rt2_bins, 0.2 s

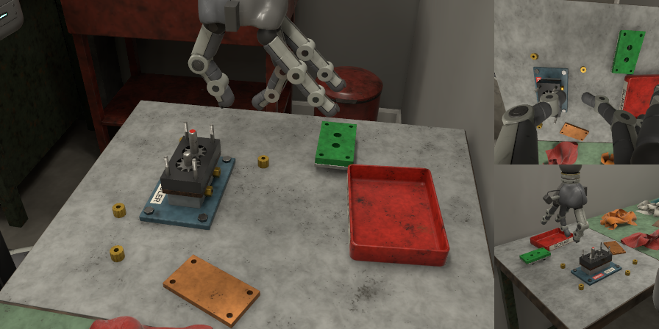R 567 86 141, 1 0 -100, 99 11 1, 26, tips 0 -30 176, 30 124 157, 0 19 177, -30 120 161. Base. Camera 780 -533 512, -26 75 -60, 95 31 -3

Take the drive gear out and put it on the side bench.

0 116 119 130 128 128 128 214 128 129 128 128 128 127 128 130 129 128 128 128 128 128 128
